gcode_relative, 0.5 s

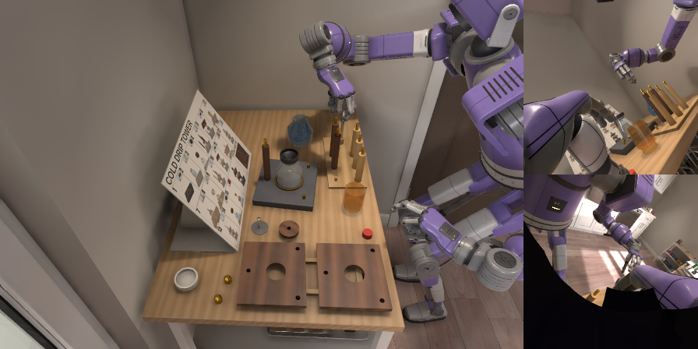R 442 -20 226, 1 0 -100, -62 79 -1, 36, tips 15 21 124, 23 72 125, 6 72 126, -10 41 66. L 294 283 95, 58 -53 -62, -46 42 -78, 73, tips 15 -3 125, 24 -91 126, 6 -90 125, -10 -40 66. Base. Camera 581 892 827, 8 -73 -68, -100 -6 -5

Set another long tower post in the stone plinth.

T1 G91 G1 X-2.5 Y-1.1 Z-15.1 A0.2 B0.0 C1.1 S36.3
T2 G91 G1 X0.0 Y0.0 Z0.0 A0.0 B0.0 C0.0 S73.1
